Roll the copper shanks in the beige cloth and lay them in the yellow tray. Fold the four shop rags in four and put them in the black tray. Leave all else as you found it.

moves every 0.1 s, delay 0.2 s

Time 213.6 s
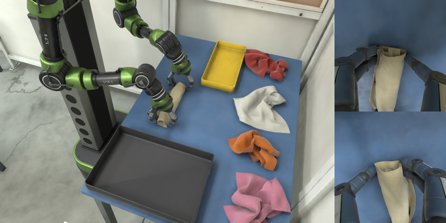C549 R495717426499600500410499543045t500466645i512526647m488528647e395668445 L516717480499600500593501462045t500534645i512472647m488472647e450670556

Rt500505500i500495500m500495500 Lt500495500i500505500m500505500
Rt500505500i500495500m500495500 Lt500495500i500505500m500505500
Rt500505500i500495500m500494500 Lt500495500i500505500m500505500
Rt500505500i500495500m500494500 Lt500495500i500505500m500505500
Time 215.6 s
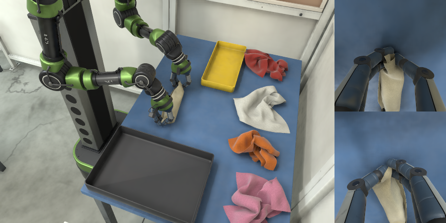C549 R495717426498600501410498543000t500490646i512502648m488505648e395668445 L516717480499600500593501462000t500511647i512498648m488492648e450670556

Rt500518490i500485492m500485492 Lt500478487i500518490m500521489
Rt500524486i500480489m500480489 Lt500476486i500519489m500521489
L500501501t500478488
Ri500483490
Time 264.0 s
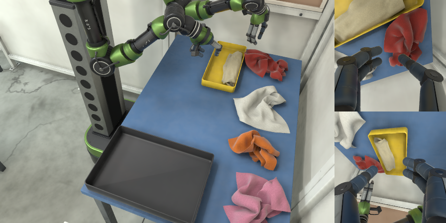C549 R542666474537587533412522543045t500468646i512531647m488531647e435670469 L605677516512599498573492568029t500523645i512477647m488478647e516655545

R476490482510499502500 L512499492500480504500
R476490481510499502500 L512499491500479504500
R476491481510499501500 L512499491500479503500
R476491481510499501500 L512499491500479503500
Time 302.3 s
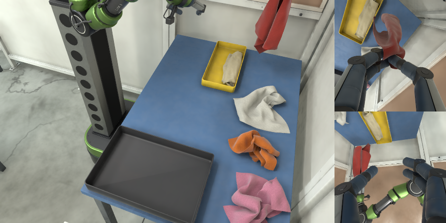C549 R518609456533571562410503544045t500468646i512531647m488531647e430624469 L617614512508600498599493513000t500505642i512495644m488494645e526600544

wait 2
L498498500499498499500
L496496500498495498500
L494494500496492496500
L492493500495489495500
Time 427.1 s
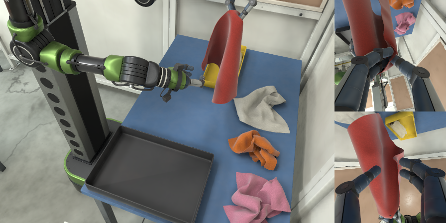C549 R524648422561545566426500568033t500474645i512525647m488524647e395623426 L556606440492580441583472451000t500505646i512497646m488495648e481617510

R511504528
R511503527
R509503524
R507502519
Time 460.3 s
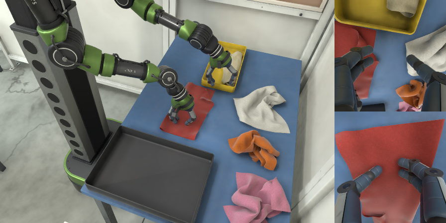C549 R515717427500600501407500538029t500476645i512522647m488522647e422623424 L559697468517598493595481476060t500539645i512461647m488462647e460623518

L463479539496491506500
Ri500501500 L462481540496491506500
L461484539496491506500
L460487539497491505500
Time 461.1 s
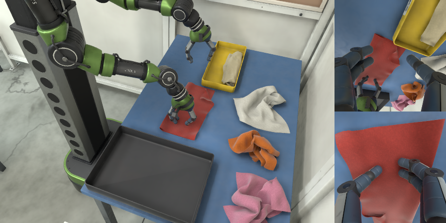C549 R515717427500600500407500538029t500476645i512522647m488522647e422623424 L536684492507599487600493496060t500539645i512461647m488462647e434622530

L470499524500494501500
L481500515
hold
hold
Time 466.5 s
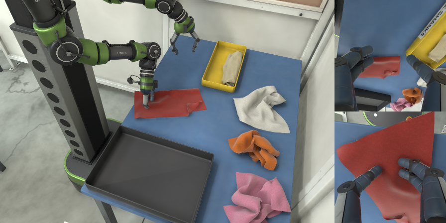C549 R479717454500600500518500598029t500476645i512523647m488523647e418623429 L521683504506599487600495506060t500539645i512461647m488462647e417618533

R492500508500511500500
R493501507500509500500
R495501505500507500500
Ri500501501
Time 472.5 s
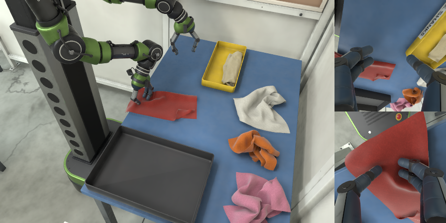C549 R472717458499600500565500576032t500475646i512524647m488523647e419623430 L521683504506599487600495506060t500539645i512461647m488462647e417618533

R502473497496486498500i500500499m500502500 L489503490499504493500
R501480496494485497500i500497500 L489503490499504493500
R501488496493483496500 L489503489498504493500
R500493495492483495500 L489504489498504493500
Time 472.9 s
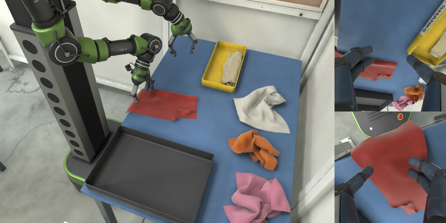C549 R473708458500600499556501583063t500460646i512541647m488539647e416623428 L518684502511598486599489503060t500539645i512461647m488462647e414616536

R500495495492482495500 L489504489498504493500
R501496494492483495500 L488504489498504493500
R501496494492483495500 L488503489498504493500
R500496495492483495500 L488504490499504493500
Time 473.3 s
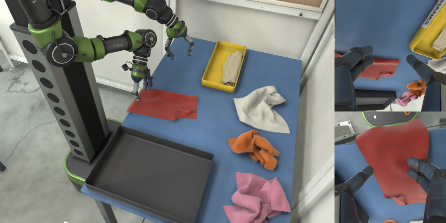C549 R474705456506599491539506592061t500460646i512538647m488539647e413623426 L515686498518597483598482499060t500539645i512461647m488462647e411614540

R500497495491482496500 L489504489499504493500
R500497495491482496500 L489504489499505494500
R500497494492482496500 L489504489498505494500
R500496494492482495500 L489504489498504494500
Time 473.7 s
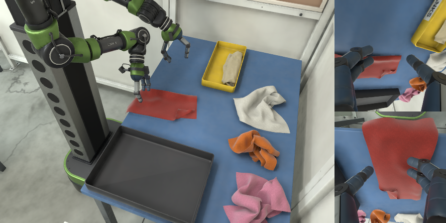C549 R474703454514598484521513597061t500460646i512538647m488539647e411624425 L512687495525595481596474495060t500539645i512461647m488462647e409612546

R500496494492483495500 L489504489498504493500
R500496494492483495500 L488503489499504493500
R500497494492483495500 L488504489499504493500
R500497494492482495500 L489504489498504493500
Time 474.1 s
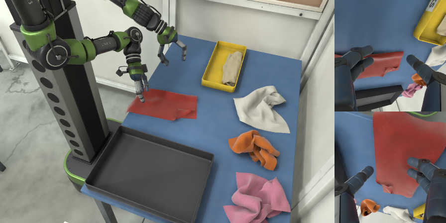C549 R475702452522595478502522598061t500460646i512538647m488539647e408624422 L509688491530593478594467491060t500539645i512461647m488462647e410611552

R500497494492482495500 L489504489498504493500
R500497494492482496500 L489504489498505493500
R500497494492483496500 L489503489499504493500
R500497494492483495500 L489503489498504493500
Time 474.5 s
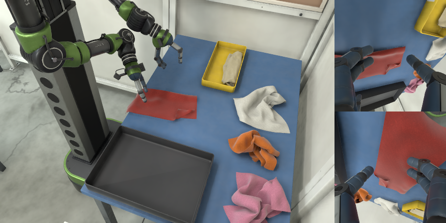C549 R475701450532591475485531594061t500460646i512538647m488539647e405624419 L505690488536590475591460487060t500539645i512461647m488462647e414610559

R500497494492482495500 L489504489498504493500
R500497494492482495500 L490504489498505493500
R500497493492482495500 L490504489499505494500
R500497493492482495500 L490503489499504494500
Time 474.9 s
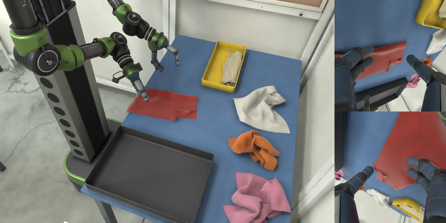C549 R476700449541587474469541586061t500460646i512538647m488539647e402623414 L502691484542586472586453484060t500539645i512461647m488462647e421610566

R501496493492483496500 L489504489499504493500
R500496494492483496500 L489504489498504493500
R501497494492483496500 L489504489498504493500
R500497493492482495500 L490504489498504493500
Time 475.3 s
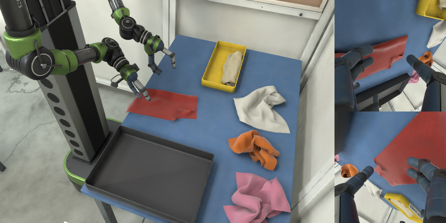C549 R476699446550583475455550574061t500460646i512538647m488539647e399622409 L499692481547583468582446480060t500539645i512461647m488462647e429610569

R500497493492482495500 L489504489499504493500
R500497493492482495500 L489504489499504493500
R500497494493482495500 L489504489499504494500
R500497493492482496500 L489504489499504494500
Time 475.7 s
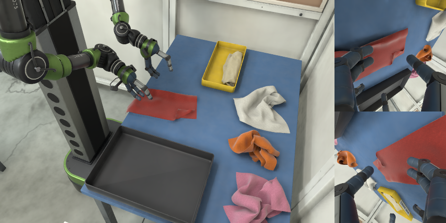C549 R477698444559578478444558559061t500460646i512538647m488539647e396621403 L495693477552578465576439478060t500539645i512461647m488462647e439611570

R500497493492482496500 L489504489499504494500
R501497493492483495500 L490504490499504493500
R500497494494485496500 L491503491499504494500
R500498496495488497500 L493502493499503495500
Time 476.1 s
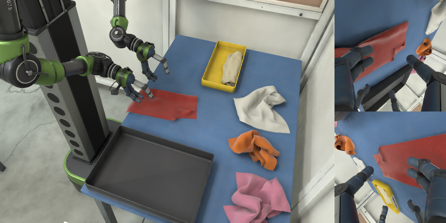C549 R477697443566573484437566541061t500460646i512538647m488539647e393619397 L492694474555574461571434475060t500539645i512461647m488462647e448613568

L495501496
R500499499
hold
hold
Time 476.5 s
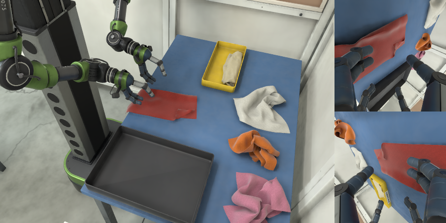C549 R477696441571570489434570527061t500460646i512538647m488539647e389618394 L490695471558570458566429473060t500539645i512461647m488462647e453614565

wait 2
L500500499
hold
R500500499 L500500499
L500500499
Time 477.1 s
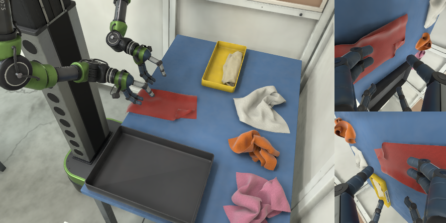C549 R477696441571570490434571527061t500460646i512538647m488539647e389618393 L490695471558570458565429473060t500539645i512461647m488462647e454614565

hold
hold
hold
B496500500
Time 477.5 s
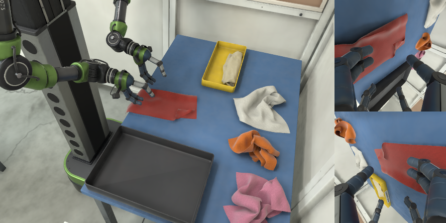C549 R478696441571570490434571527061t500460646i512538647m488539647e389618394 L490695471558570458565429473060t500539645i512461647m488462647e453614565

B485500500
B470501500
B457501500
B448501500
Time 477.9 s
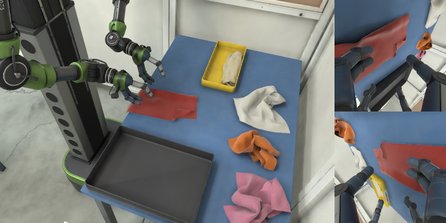C549 R475696442570570490434570527061t500460646i512538647m488539647e387618394 L487696472558570458566430473060t500539645i512461647m488462647e451614566

B444501500
R498499501500500499500 B446501500
B455500500
B468500500
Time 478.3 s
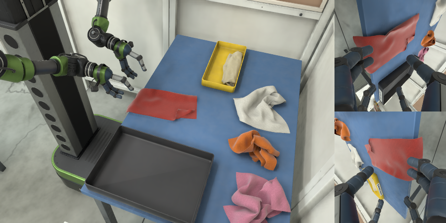C549 R453696451571570490435571526061t500460646i512538647m488539647e368617402 L465695481559569458565429473060t500539645i512461647m488462647e433614574

B483500500
hold
hold
hold
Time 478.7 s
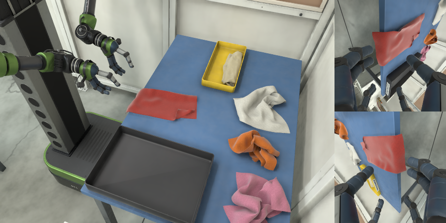C549 R442696456572569490435571527061t500460646i512538647m488539647e354618408 L454695486559569458565429474060t500539645i512461647m488462647e418615579

R499500500
hold
hold
hold
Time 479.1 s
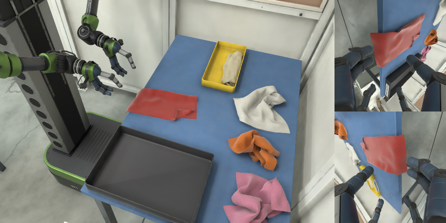C549 R443696455571570490435571527061t500460646i512538647m488539647e355618408 L456696485558570458566429473060t500539645i512461647m488462647e419614579

hold
hold
R501501500
R500505500e500505500 L500505500e500505500
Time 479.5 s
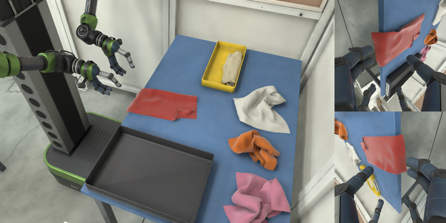C549 R443696455571569490435571527061t500460646i512538647m488539647e354618408 L455695485558570458565429473060t500539645i512461647m488462647e418614580

R499513500e500513500 L499513500e500513500
R499522500e500521500 L499522500e500522499
R499530500e501527502 L499530500e500527497
R500531500e502528502 L500532500e500529497
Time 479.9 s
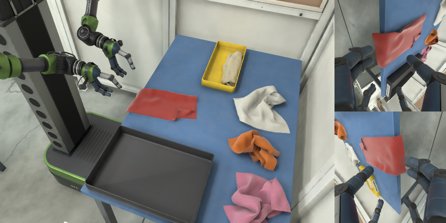C549 R443699455571569490435571527061t500460646i512538647m488539647e354619408 L455698485558570458565429473060t500539645i512461647m488462647e418616579

R500530500e501528502 L500531500e500528498
R500528500e501527501 L500528500e500527500
R499527500e500527500 L500526500e500527500
R499526500e500527500 L499526501e500527501
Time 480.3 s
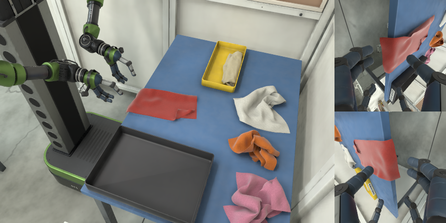C549 R443709455571569490435571527061t500460646i512538647m488539647e355628409 L455708485558570458565429473060t500539645i512461647m488462647e418625578

R499522500e498526497 L499522500e501526503
R500514500e498520497 L499514500e501519504
L500506500
hold
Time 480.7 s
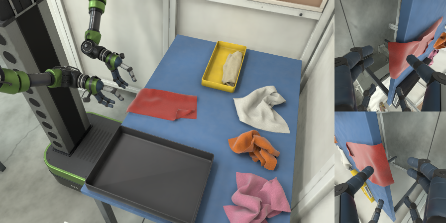C549 R443717455571569490435571527061t500460646i512538647m488539647e355636409 L455716485558570458565429473060t500539645i512461647m488462647e418633579

hold
hold
L500501499500500499500t500503500i500497500m500497500
L501502498499500498500
L501504497498500496500
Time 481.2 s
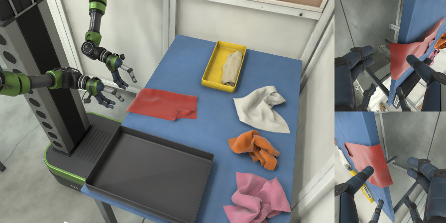C549 R443718455571569490435571527061t500460646i512538647m488539647e354639408 L455717485558570458565429473060t500539645i512461647m488462647e418636580

L502505496497500494500
L503505495497500493500
L503505495497500493500
L503505494498500493500
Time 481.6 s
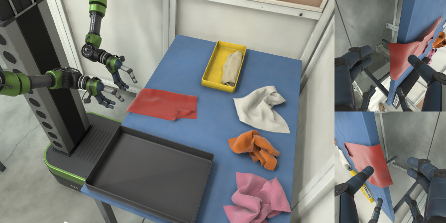C549 R443718455571569490435571527061t500460646i512538647m488539647e354639408 L456718484561566457562426475066t500542645i512459647m488459647e419637577

L503505495498500493500
L503505494497500493500
L503505495497500493500
L503505494497500493500
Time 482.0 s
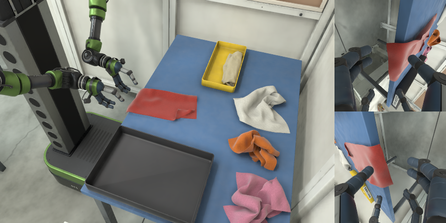C549 R443718455571569490435571527061t500460646i512538647m488539647e354639408 L457720482566560455556420477066t500542645i512459647m488459647e419639572

L503505495497500493500
L503505495497500493500
L502505495497500493500
L503505494497500493500
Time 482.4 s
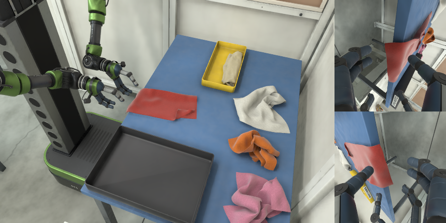C549 R443718455571569490435571527061t500460646i512538647m488539647e354639408 L458721481571552453549415480066t500542645i512459647m488459647e418641567

L503505494497500493500
L503505494498500493500
L503505495498500493500
L504505495498500493500
